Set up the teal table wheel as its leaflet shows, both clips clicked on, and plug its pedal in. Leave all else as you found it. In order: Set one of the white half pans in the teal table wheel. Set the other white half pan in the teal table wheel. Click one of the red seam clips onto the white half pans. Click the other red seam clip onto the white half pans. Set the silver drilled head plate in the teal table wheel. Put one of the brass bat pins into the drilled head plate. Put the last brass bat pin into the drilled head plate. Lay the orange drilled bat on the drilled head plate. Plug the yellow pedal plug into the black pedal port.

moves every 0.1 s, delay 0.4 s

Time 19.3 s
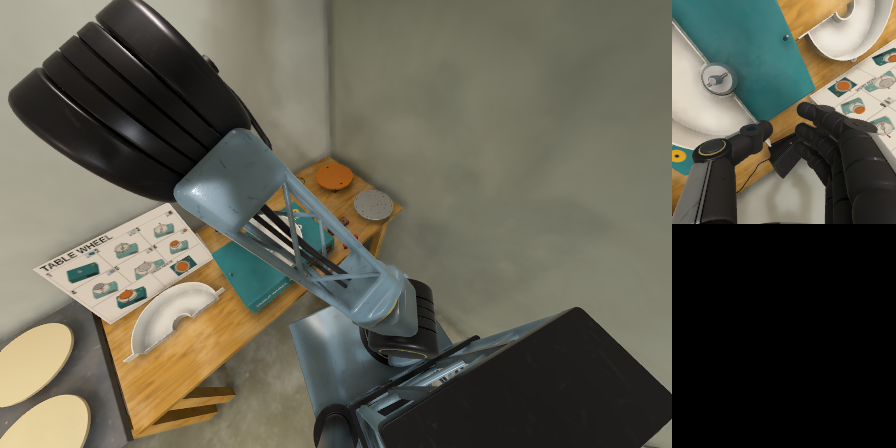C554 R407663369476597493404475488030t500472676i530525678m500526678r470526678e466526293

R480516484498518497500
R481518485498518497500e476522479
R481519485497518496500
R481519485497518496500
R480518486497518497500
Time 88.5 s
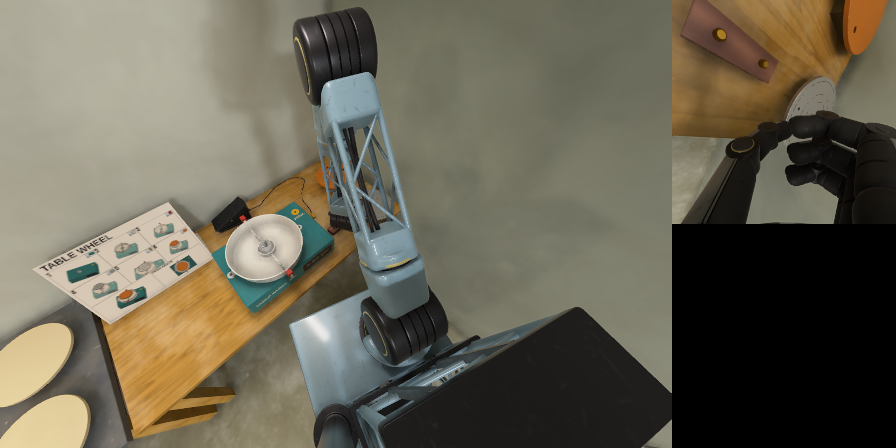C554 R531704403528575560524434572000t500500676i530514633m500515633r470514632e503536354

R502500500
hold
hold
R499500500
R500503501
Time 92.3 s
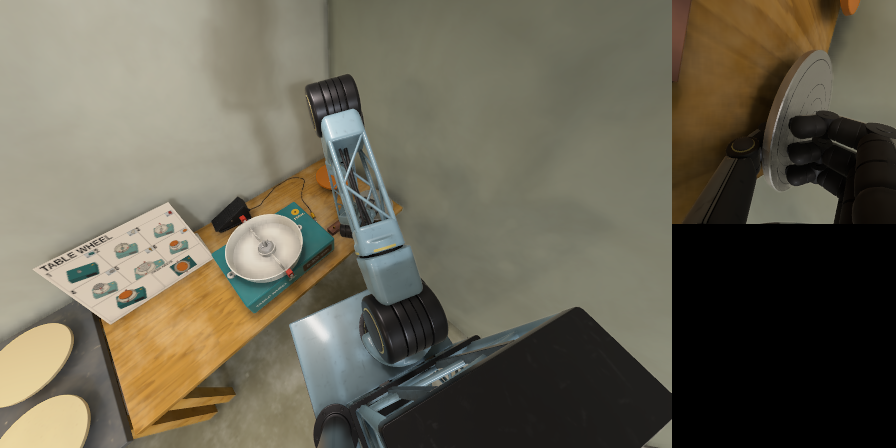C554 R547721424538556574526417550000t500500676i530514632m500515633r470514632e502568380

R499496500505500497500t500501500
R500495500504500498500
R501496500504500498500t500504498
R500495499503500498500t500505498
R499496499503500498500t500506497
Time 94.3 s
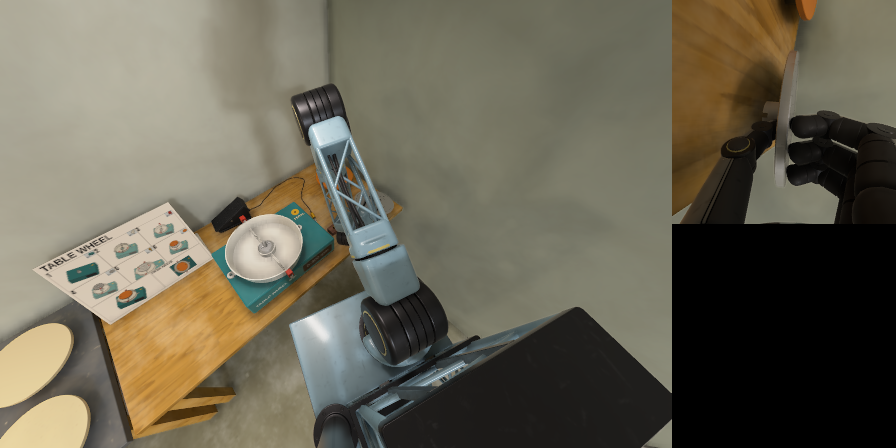C554 R547710423542537583516407533002t500490680i530515633m500515633r470515633e493573379

Rt500525486
Rt500526485
Rt500526484r500498500
Rt500527484
Rt500527483
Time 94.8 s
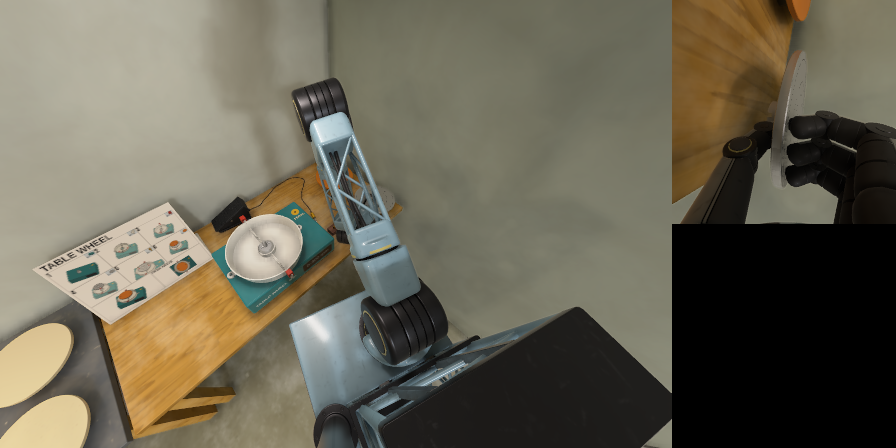C554 R546707423542536583516407532000t500494678i530514631m500514632r470514631e495569378

Rt500527483i500499501m500499501r500499501
Rt500527483r500499502
Rt500526483i500500502
Rm500500502r500500502
Rr500500503
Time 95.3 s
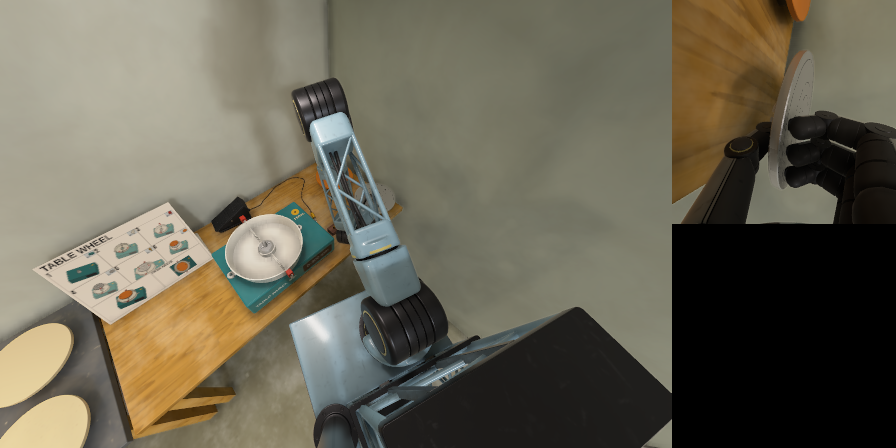C554 R546707423542536583516407532000t500498677i530514631m500513631r470513631e495569378

R500497500t500524483i500500503m500500503
R500494500m500500503
R498490499
R492484497r500500502
R484479495t500523484i500500502m500500502
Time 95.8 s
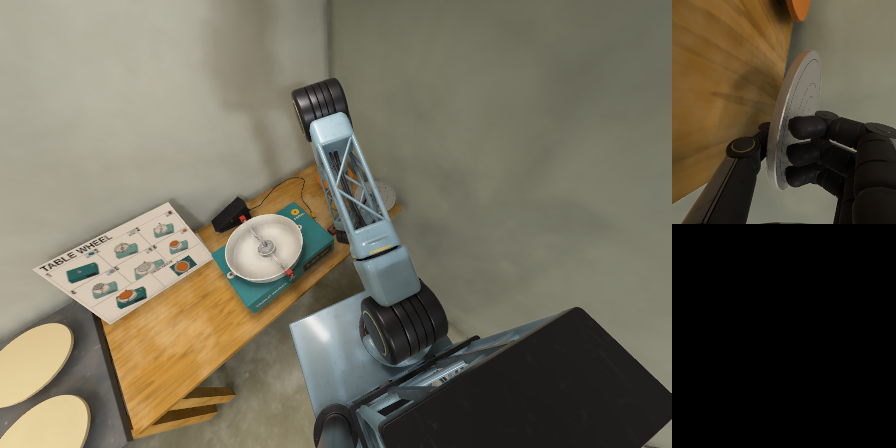C554 R546707423542536583516407532000t500501676i530514631m500514631r470514631e495569378

R474476493
R466477492r500500502
R462478491
R460478491t500522484r500500502
R460478491501500500500
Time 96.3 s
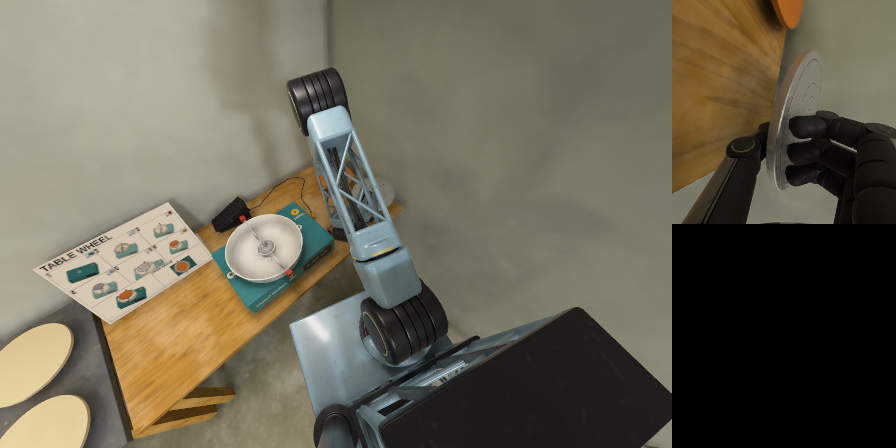C554 R542700422542536583516407532000t500501676i530514632m500514632r470514632e494563373

R460478490
R460478490t500522485r500499502
R460478491501499499500
R460478491t500521485
R461478490r500499501
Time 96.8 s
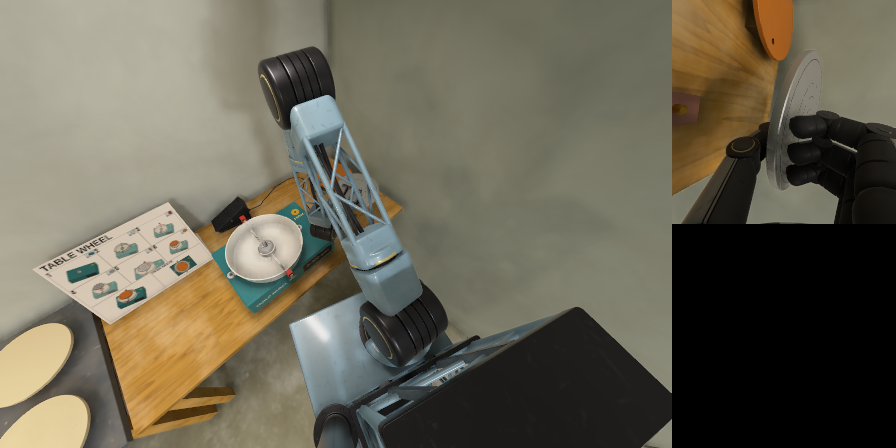C554 R521689418542537583517407533000t500501675i530515633m500515632r470515633e486550359

R460478490501500500500
R460479491t500521486i500499501
R461479490
R461480489t500520486r500498500
R461481487501499499500
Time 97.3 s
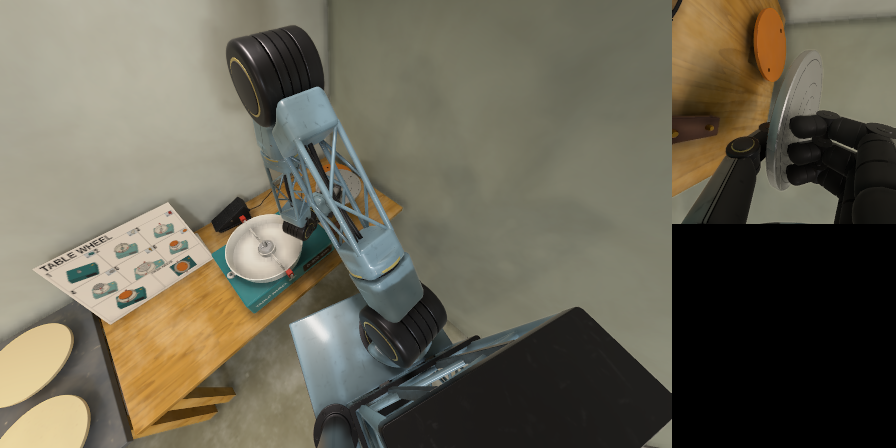C554 R499678412541537583516407533000t500501675i530515633m500515633r470515633e481539344

R462484483
R464488479t500520487
R465491476501500500500m500499501
R467494472i500498500
R468496470r500498499
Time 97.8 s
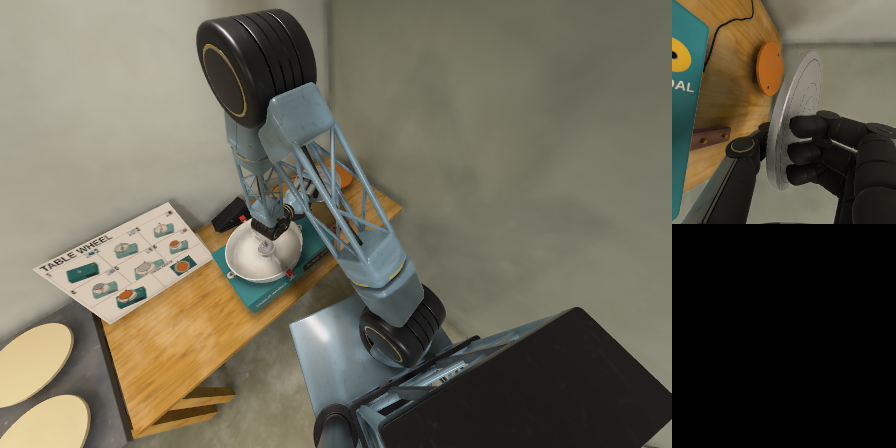C554 R478668406541538583516408535000t500501676i530515633m500515633r470515633e479532331

R468498468t500520487
R468499468501499500500
R468498468
R470498467m500499500
R471500466501500499500
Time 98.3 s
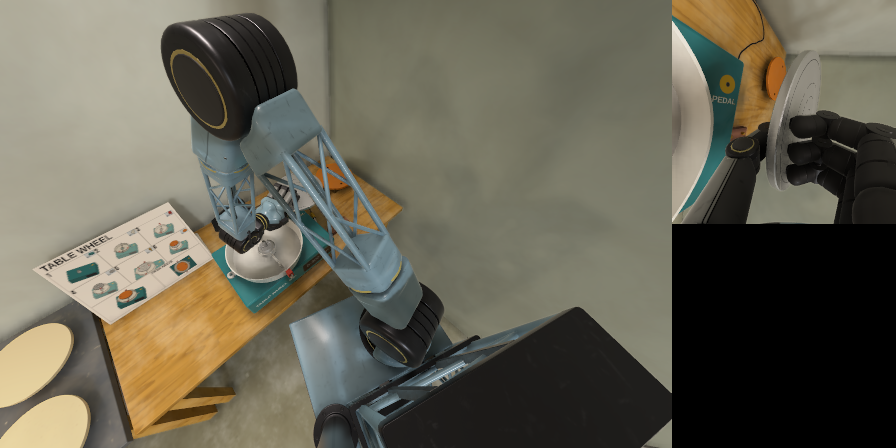C554 R459666392540539583517408535000t500500676i530515633m500515633r470515633e473531323

R473502465t500520488i500498499r500498499
R475503464
R477504463501500500500
R481506462t500520488
R484507464501499499500
